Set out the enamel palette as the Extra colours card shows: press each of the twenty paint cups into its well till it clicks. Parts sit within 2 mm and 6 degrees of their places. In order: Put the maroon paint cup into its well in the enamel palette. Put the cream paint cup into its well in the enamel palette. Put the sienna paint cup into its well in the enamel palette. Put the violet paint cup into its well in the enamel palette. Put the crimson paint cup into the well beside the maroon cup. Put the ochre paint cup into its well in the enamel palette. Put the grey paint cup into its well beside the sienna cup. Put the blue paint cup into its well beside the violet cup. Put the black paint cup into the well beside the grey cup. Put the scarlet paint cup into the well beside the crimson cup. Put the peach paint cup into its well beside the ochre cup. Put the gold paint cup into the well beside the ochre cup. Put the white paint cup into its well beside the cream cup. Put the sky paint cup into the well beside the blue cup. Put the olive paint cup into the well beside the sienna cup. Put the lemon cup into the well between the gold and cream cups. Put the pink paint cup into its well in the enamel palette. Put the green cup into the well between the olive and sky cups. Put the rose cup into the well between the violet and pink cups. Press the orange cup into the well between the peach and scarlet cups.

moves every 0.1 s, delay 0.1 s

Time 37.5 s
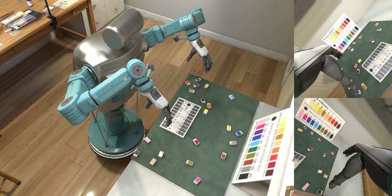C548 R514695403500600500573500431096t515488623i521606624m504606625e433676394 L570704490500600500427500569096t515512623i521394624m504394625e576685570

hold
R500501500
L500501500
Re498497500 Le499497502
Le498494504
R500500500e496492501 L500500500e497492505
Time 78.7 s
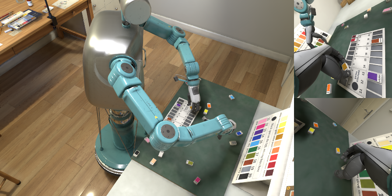C548 R602757416499600500584500554044t515518624i521576625m504577625e517692374 L566760462499600501464498593029t515476624i521432625m504432626e548707557

R531507492499535500500 L495505473500456498500t500492499i500504499m500503499e485520458
R526507493499528499500 L496504478500463498500t500488498i500507499m500504499e484516461
R517505495499519499500 L498504485500475498500t501482495i500511497m500506498e488510471
R509504498499511499500 L499503492500487498500t501484496e493505483
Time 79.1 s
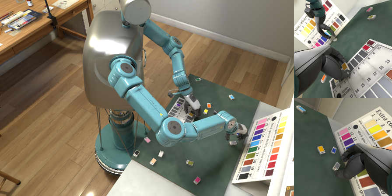C548 R613759412499600501599500512044t515518624i521576625m504577625e524694380 L564762452499600500420499559028t515475624i521432625m504432625e542714542

R504502500 L499502497500495499500t501487497i500509498m500505499
L500500500t501490498i500507498m500504499
Lt501492498i500505499
Lt501493499i499504499m500503499
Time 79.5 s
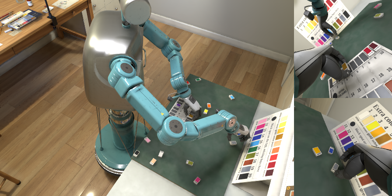C548 R615760412500600500600500505044t515518624i521576625m504577625e525695382 L564763451500600500415500553027t515475624i522433625m504432626e540716538

R500502500 Lt500496499i499503499m500502499
R499507501500499500500 L500503500500499499500
R499513501 L500506500i500503500m500502500
R499515501500499501500 L499508500t500492499i500504500
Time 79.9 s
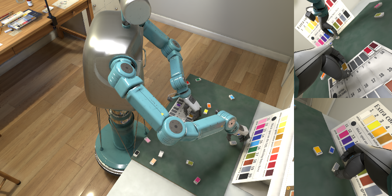C548 R615762412500600500600500506044t515518624i521576625m504577625e525695382 L564763451500600500415500552029t515476624i521433625m504432625e540716538

R500514501 L500507500t500494499
R500510500 L500506500t500498500i500501499m500501499
R500507500t500503500i500496500m500497500 Lt500501500i500500499m500500499
R500505500t500505500i500495500m500495500 Lt500502500i500499499m500499499
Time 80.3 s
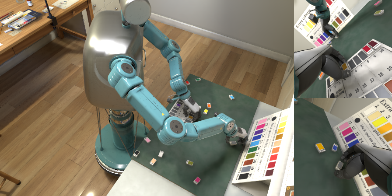C548 R614767412499600500600501507044t515518624i521576625m504577625e526698384 L564766451501600500415500552029t515476624i521432626m504432626e539717538

R500504500i500495500 L500501500t500503500i500498500m500498500
Rt500504500i500495500m500495500 Lt500503500i500497500m500497500
Rt500503500m500495500 L500499500t500504500i500495500m500495500
Rt499503500 L500491500t500502500m500495500
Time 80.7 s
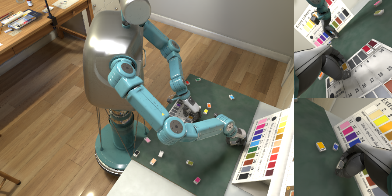C548 R614768412499600500600501507032t516523624i521570625m504571625e526699384 L564766451501600500415500552034t515479624i521430625m504430625e539717538

Rt500508499i500494499m500498499 L500485500t501495500i500503500m500503500
Rt502522494i500485496m500494498 L500489500t501488500i500510500m500511500
Rt503532488i499478492m500490496 L501497500i500511500
Rt503526491i499482494m500491497 L501501500t500493499i500502500m500501500
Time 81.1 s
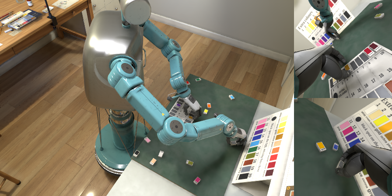C548 R614768412499600500600501507027t515526624i521567625m504568625e526699384 L564762451501600500415500552025t515473625i521433625m504433625e540716538

Rt502523493i499483495 Lt501482494i500510497m501505498
R500497500t502518495i500486496m500492498 L500502500t499500500i500501500m500501500
R500495500t501515496i500488497m500495499 L500503500t501490497i500509498m500506499
R500492500t501510498i500491498m500496499 L500507500t499507503i500497502m500500501
